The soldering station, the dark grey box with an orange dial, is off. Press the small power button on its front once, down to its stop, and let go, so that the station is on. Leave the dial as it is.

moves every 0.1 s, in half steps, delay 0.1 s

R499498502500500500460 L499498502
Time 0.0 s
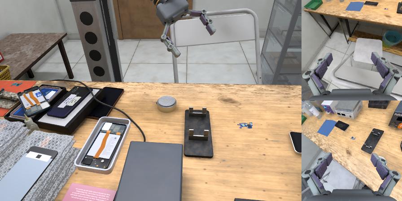C538 R528567395551566446415533459106e427492413 L598561514530563428405511471106e500521565

R491502490499508504460
R481510472499518513460
R466522442500530518500
R453536414499536523460
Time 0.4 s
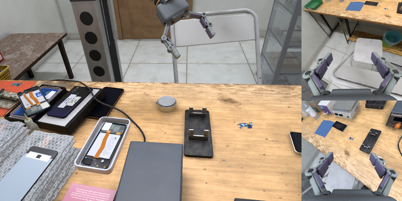C538 R526568392545569442411529465090e428493413 L597561514530563428405511471106e500521565

R445548394500538525460
R442556382500540527460
R443560380500540527460
R448566381500540527460
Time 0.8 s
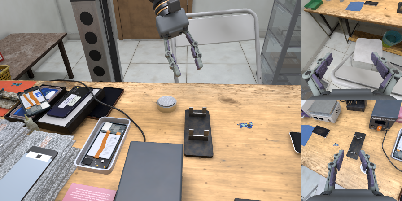C538 R519575377525573436403518482040e433493410 L598561514530563428405511471106e500521565

R452570382498540525468
R459576384498540525500
R464582389499532521500
R471586394499522515500
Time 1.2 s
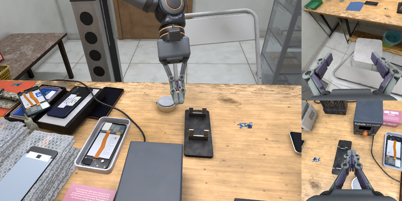C538 R512586358501574433400504503000e442500411 L597561514530563428405511471106e500521565

R478582405
R484570422500504502500
R490548447
R494528473
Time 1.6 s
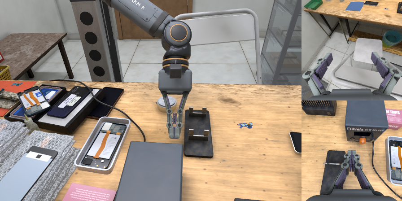C538 R508599343493574433401500510000e455507414 L598561514530563428405511471106e500521565

hold
hold
hold
hold
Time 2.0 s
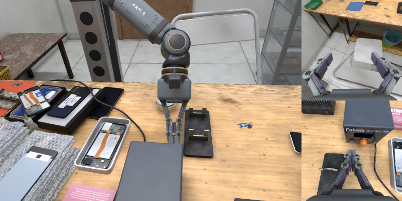C538 R508602341493574433400500510000e459509415 L597561514530563428405511471106e500521565

hold
hold
R499496502
R497494505
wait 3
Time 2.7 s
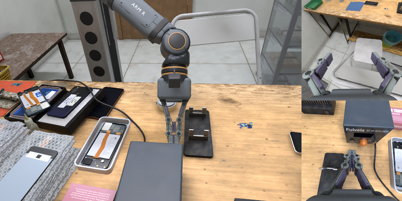C538 R508601341494574433400500510000e458509415 L598561514530563428405511471106e500521565

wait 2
R499498496
R498500492
R499502488
R497504488
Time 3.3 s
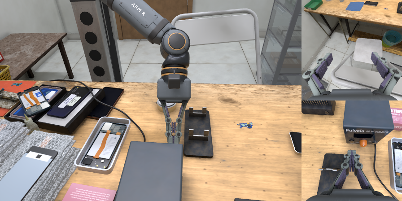C538 R508601340493574433400500510000e459509415 L598561514530563428405511471106e500521565

R499504488
R497502488
R497502488
R497500488
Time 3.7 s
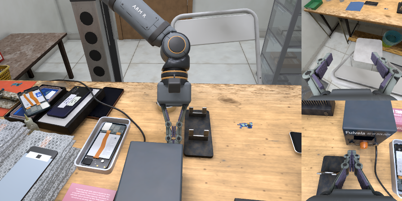C538 R508603338493574433400500510000e461509415 L598561514530563428405511471106e500521565

R499500488
R497500486
R497500486
R497500486
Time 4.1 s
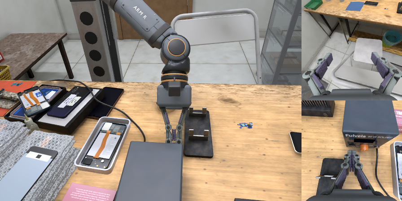C538 R507603336493574433400500510000e463509414 L598561514530563428405511471106e500521565

R499500488
R497498488
R498498490
R498496492
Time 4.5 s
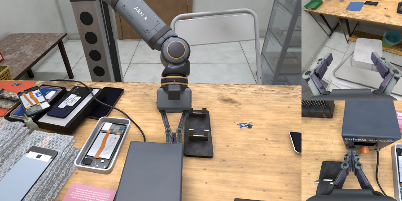C538 R507604333493574433400500510000e465509414 L598561514530563428405511471106e500521565

R497496495
R497496495
R496496493
R496496493
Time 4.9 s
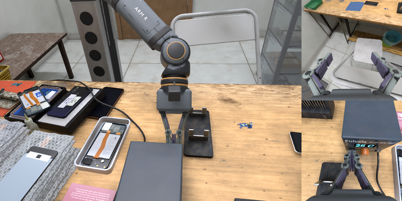C538 R507603333494574434400500510000e466508414 L598561514530563428405511471106e500521565

R496496493
R496496491
R498498500500500500500
L498498500
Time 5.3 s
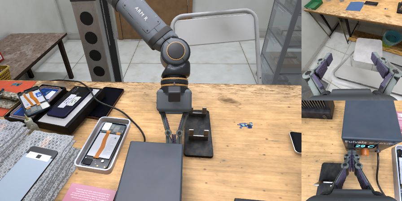C538 R507603332494575434400500510000e467508413 L598561514530563428405511471106e500521565

hold
hold
hold
hold
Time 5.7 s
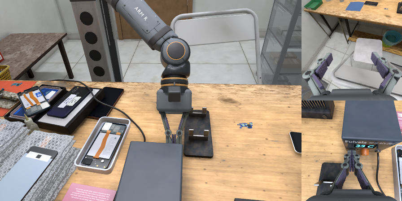C538 R507603332494575434400500510000e466508413 L598561514530563428405511471106e500521565

R500494518498500500500
R501492533
R501492533
hold
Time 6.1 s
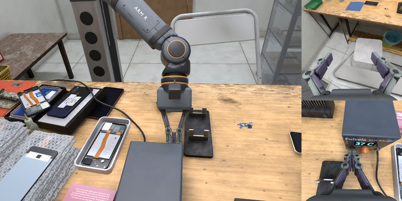C538 R508603335493574433400500510000e465508414 L598561514530563428405511471106e500521565

R499494513
hold
hold
L498498500
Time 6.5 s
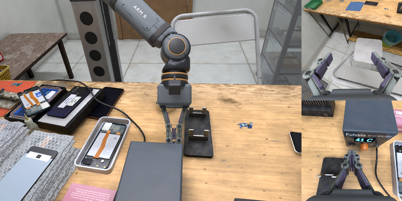C538 R508603337493574433400500510000e462509414 L598561514530563428405511471106e500521565

R499494506500500500511
R503472530
R507444556500500500540
R507418576500500500540
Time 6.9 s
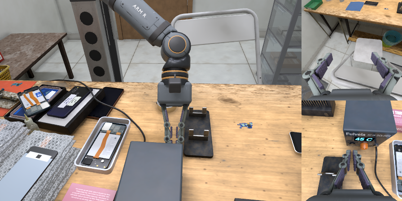C538 R508601338493574433400500510012e461509414 L598561514530563428405511471106e500521565

R507402585500500500540
R507392583500500500540
R507394572500500500540
R506420552500500500540
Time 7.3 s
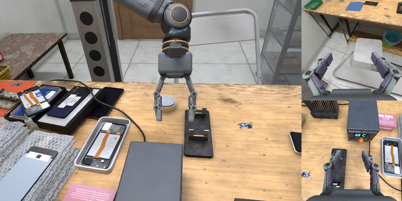C538 R509587350494574433400500510067e448503411 L597561514530563428405511471106e500521565

R503452532500500500532
hold
hold
hold
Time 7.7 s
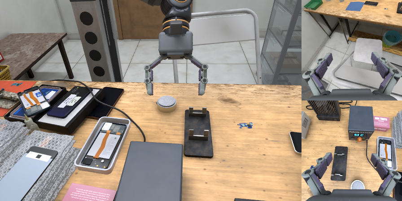C538 R510579355494574433400500510106e444496406 L598561514530563428405511471106e500521565

hold
hold
hold
hold
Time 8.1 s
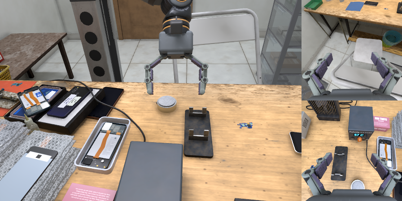C538 R510579355494574433400500510106e444496406 L597561514530563428405511471106e500521565

hold
hold
hold
hold
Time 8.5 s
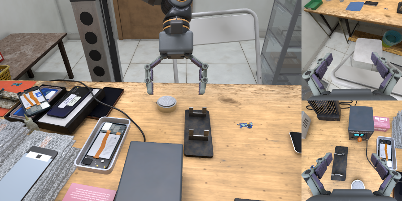C538 R510579355494574433400500510106e444496406 L597561514530563428405511471106e500521565

hold
hold
hold
hold
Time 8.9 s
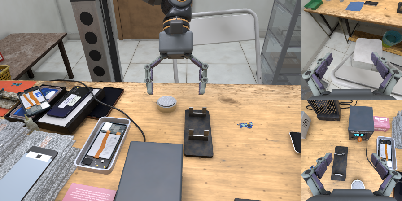C538 R510579355494574433400500510106e444496406 L597561514530563428405511471106e500521565

hold
hold
hold
hold
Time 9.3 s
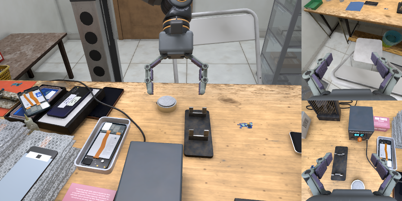C538 R510579355494574433400500510106e444496406 L597561514530563428405511471106e500521565

done
